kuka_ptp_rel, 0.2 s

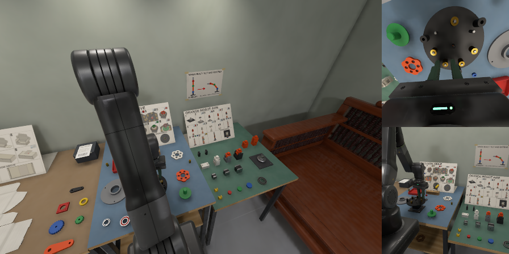R joints -8 33 114 -1 33 18, 412 -20 95, 0 -1 -100, 17 98 -1, 26. Torso joints 482. Base. Camera -85 -29 740, 76 -27 -58, -33 -94 0

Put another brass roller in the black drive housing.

PTP_REL {A1 1.59, A2 -2.22, A3 -1.40, A4 0.06, A5 3.62, A6 -1.66}
